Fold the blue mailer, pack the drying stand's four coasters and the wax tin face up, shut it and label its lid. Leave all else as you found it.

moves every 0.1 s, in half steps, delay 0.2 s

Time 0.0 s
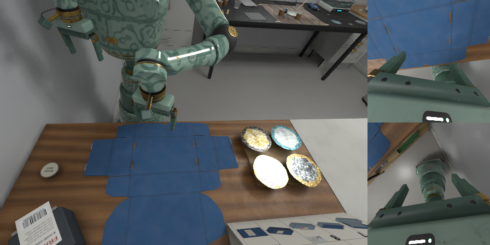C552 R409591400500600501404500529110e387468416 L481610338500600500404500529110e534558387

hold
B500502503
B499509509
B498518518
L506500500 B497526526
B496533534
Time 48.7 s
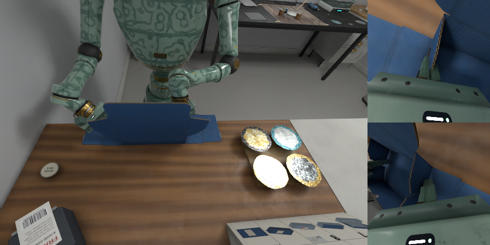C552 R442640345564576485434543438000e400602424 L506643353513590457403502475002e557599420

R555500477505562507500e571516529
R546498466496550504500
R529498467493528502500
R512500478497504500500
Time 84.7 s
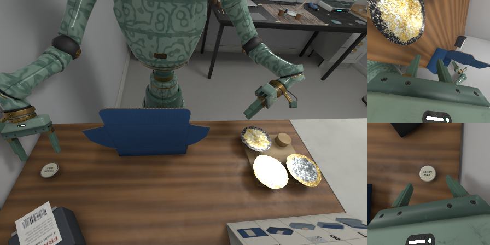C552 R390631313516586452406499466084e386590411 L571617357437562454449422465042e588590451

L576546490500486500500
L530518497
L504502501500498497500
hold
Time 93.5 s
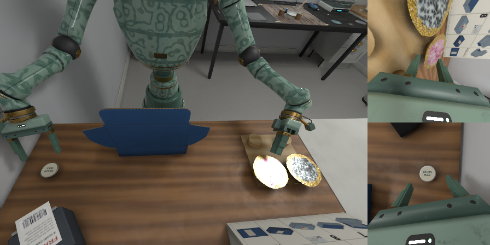C552 R390631313516586452406499466084e386590411 L593629324467561428474421445042e579592428

L479534460
L484526470
L492514482
L495508490
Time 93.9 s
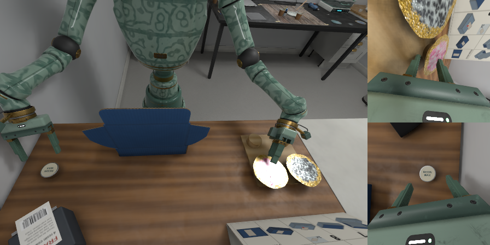C552 R390631313516586452406499466084e386590411 L589635317467561428474421445042e576591422

hold
hold
hold
L499500501500500500480
hold
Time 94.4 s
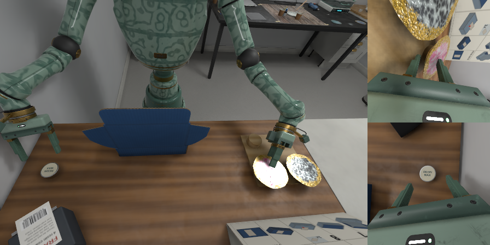C552 R390631313516586452406499466084e386590411 L589637315467561428474421445042e575590418

hold
hold
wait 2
L503504503503500500490
L502488504503500500490
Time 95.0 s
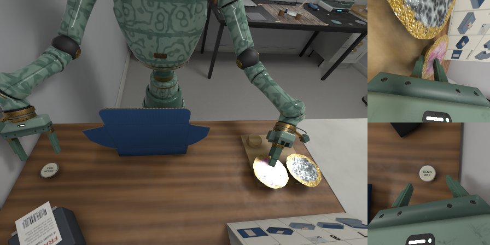C552 R390631313516586452406499466084e386590411 L588636315467560427475420446025e574590418

L500476503506500497490
L498460496506500497490
L495452490504500498492
L497446489504500498493
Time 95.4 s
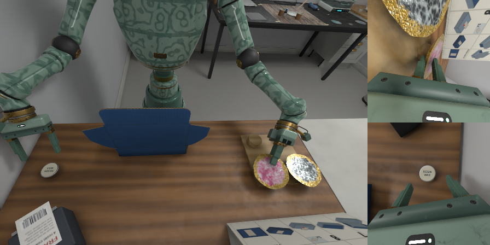C552 R390631313516586452406499466084e386590411 L588633315466559426476419447018e575590420

L498448493504500498495
L498464496
L499484499500502500500
hold
